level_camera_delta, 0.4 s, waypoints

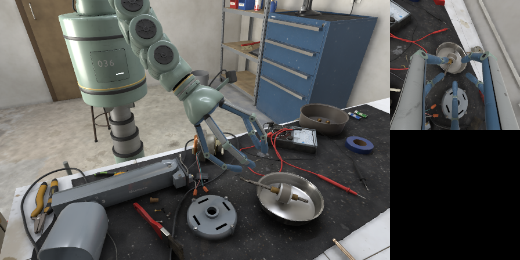R 119 335 416, 67 67 -31, -58 22 -78, 61, tips 0 -37 191, 34 -11 191, 21 29 192, -22 30 191, -34 -11 191. Camera 466, -1 53 85, 100 2 0

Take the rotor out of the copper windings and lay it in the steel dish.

R491493506502499501523t500488500i511497500m507510500r493510500l489497500
